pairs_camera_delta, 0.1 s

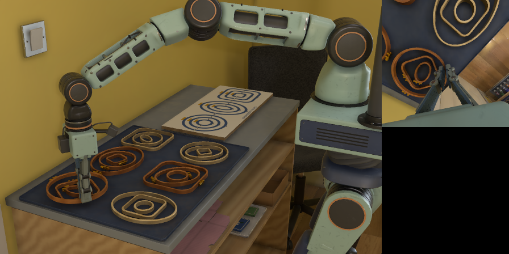R -270 169 1315, 0 93 37, 45 33 -83, 6. Base. Camera 693, 0 -93 -38

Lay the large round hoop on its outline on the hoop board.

position x=+10 y=-32 z=+0 rotation rx=+0.0 ry=+0.1 rz=-0.1 grip=-6 | base forward=+0 left=+0 turn_left=+0.0
